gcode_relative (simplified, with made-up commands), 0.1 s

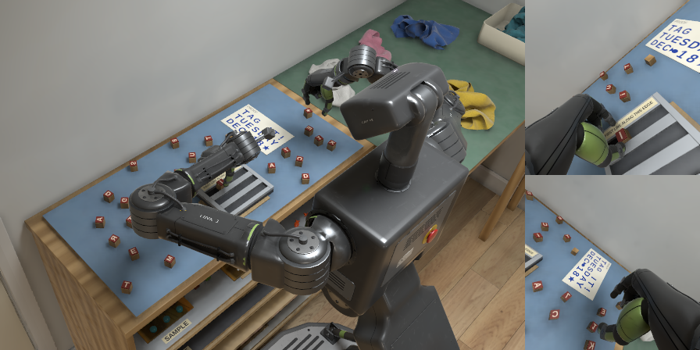R 430 -285 181, -1 0 -100, 100 2 -1, 29, tips 15 15 124, 15 76 125, 6 44 75, -10 40 66, -21 39 60. L 482 21 68, -2 0 -100, -100 3 2, 18, tips 16 -24 124, 15 -70 125, 6 -44 68, -10 -42 60, -22 -41 54. Base. Camera -299 727 1203, 46 -51 -73, -70 -71 6

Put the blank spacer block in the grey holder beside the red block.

T1 G91 G1 X18.0 Y14.4 Z-11.8 A0.1 B-0.1 C0.3 S20.1
T1 M100 (thumb) 0.0 1.9 0.0
T2 G91 G1 X8.0 Y14.4 Z3.0 A0.9 B0.0 C3.2 S17.5
T2 M100 (middle) 0.0 0.3 1.5
T2 M100 (little) 0.0 -0.5 1.3
